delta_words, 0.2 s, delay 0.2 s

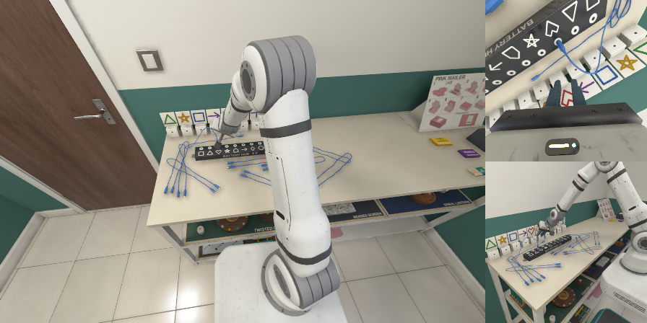R -96 555 664, -22 72 66, -92 -38 12, 19. Base. Camera 687, 0 76 65, 100 0 0

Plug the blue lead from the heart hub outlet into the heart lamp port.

R right 11 up 5 away 15 tipnear 6 cw 5 tipleft 4 B500500500
